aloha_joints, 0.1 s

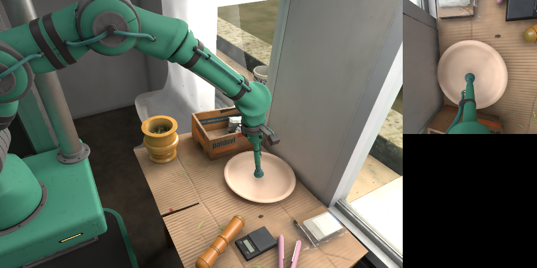R joints -82 35 28 69 -11 42 -118, 155 680 25, 3 21 -98, 15 -97 -20, 40. Torso joints 379. Camera 647 217 704, -70 36 -62, 45 89 0
[-1.431, 0.612, 0.483, 1.199, -0.189, 0.740, -2.056, 1.00, 0.379]

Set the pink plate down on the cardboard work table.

[-1.434, 0.698, 0.443, 1.130, -0.226, 0.845, -2.076, 0.00, 0.379]
